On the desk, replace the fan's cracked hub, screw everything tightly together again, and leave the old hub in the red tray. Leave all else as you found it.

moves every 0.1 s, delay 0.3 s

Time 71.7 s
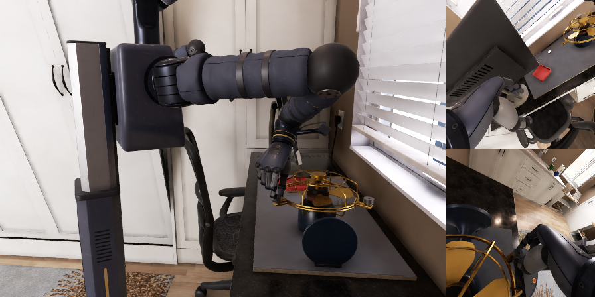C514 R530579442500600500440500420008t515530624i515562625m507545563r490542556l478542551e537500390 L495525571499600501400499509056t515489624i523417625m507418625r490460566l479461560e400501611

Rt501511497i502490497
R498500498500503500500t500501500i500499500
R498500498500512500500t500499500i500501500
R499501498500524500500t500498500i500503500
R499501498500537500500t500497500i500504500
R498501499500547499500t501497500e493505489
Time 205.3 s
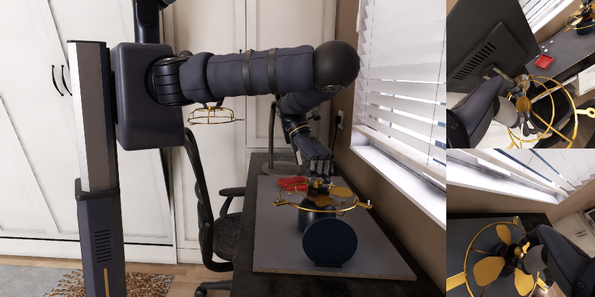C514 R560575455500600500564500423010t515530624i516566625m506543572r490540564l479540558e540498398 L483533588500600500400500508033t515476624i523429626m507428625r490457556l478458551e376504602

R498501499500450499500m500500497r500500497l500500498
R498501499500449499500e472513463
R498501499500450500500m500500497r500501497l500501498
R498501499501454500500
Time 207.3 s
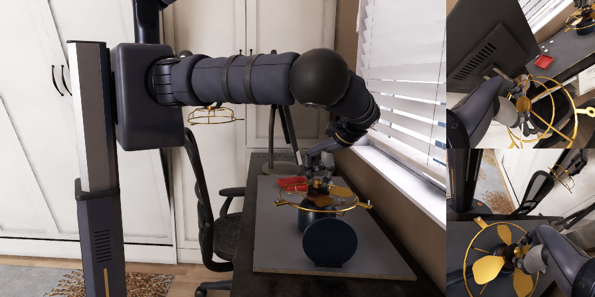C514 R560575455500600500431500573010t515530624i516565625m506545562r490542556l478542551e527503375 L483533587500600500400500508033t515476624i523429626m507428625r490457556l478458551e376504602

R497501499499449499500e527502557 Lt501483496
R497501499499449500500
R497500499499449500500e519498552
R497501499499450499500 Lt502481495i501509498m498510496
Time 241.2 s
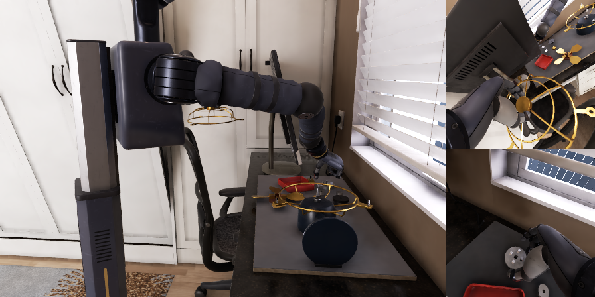C514 R596600542500591541600500500049t515503624i515591625m506543574r490540566l479539560e542517451 L483533587500600500400500508033t515477624i523429626m507428625r490457556l478458551e375502602

R490510498499499501500 Lt503476493i501511498m498512496
R489515498 Lt503474492i501512497m498513495
R490517498
R490515498
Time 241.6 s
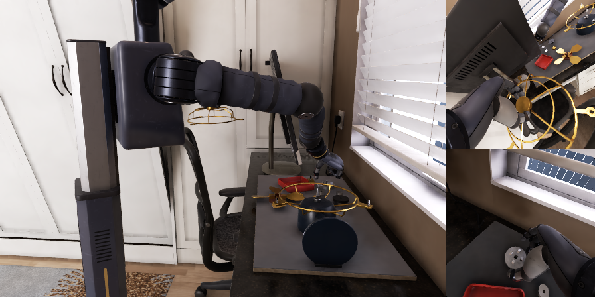C514 R596601542500591541600500500049t515503624i515591625m506543574r490540566l479539560e542518452 L483533587500600500400500508033t515477624i523429625m507428625r490457556l478458551e375502602

R490510498 Lt502476493
R489506498
hold
Lt502477494i501511498m498512496
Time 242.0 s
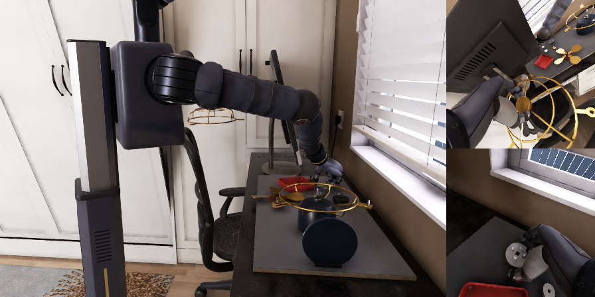C514 R596607542499592540600501500049t515503624i515591625m506543574r490540566l479539560e540522453 L483533587500600500400500508033t515476624i523429625m507428625r490457556l478458551e375502602

hold
Rt500504500i500495500 Lt502479494i501510498m498511496
Rt500512500i500487500 Lt502480495
Rt500505500i500495500 Lt502481495i501509498
Ri500498500 Lm498510496
Rt500503500i500496500
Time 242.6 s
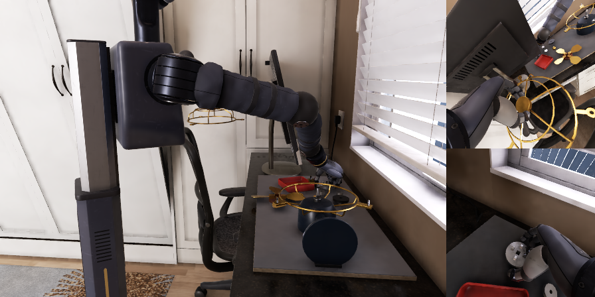C514 R597608542500592540600500500047t515504624i515589625m506543574r490540566l479539560e540523454 L483533587500600500400500508033t515476624i523429626m507428625r490457556l478458551e375502602

Rt501510500i501488500m500500498r500500498l500500498
Rt501517498i501482498m500500497r500500497 Lm498510497
Rt501518498m500500497r500500497l501500497 Lt502480495
Rt501519498i502482498m500500497r500500497
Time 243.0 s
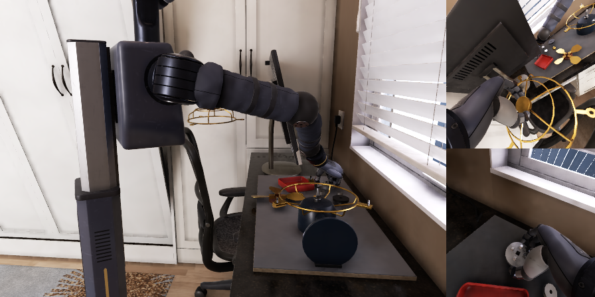C514 R597608542500592540600500500038t515510624i515582625m506543574r490540566l479539560e540523454 L483533587500600500400500508033t515476624i523429626m507428625r490457556l478458551e375502602

Rm500500497r500500497l501501498
Rm500500497r500500497l501500498
Rm500500497r500500497l500500498
hold
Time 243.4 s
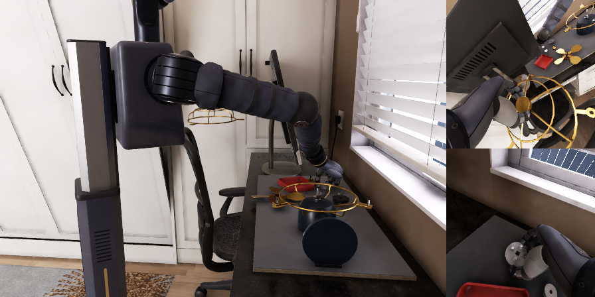C514 R597608542500592540600500500036t515511624i515580626m506544570r490540562l479539556e540523454 L483533587500600500400500508033t515476624i523429626m507428625r490457556l478458551e375502602

Rt502519498i501482497m500500497r500501497l500500498
hold
R488498498m500500497l500501498
R488495498
R489489498m500501498r499501499
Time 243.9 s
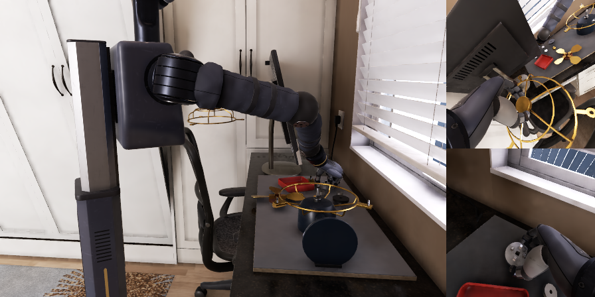C514 R597608542500592540600500500036t515511624i515580626m506544566r491540558l479540553e540523454 L483533587500600500400500508033t515476624i523429626m507428625r490457556l478458551e375502602

R490485498
R491486497r499502499l500501499
R490491498e494503516
R489496499
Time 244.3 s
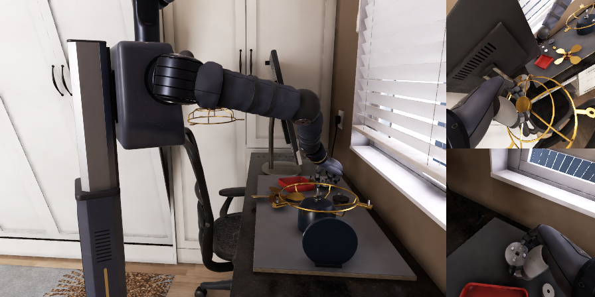C514 R597604542500591540600500500036t515511624i515580625m506544563r490541557l479541552e541522453 L483533587500600500400500508033t515476624i523429626m507428625r490457556l478458551e375502602

hold
hold
hold
R491497494
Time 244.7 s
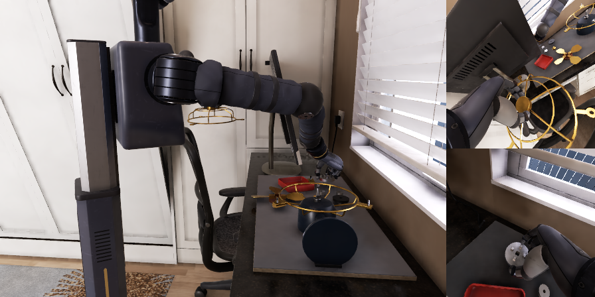C514 R596600542499591540600501500036t515511624i515580625m506545563r490543556l478542551e542517452 L483533587500600500400500508033t515476624i523429626m507428625r490457556l478458551e375502602

R491491489499500500500
R489485480
R484481471
R481475463e506486474
R480471457500500500500e505480469
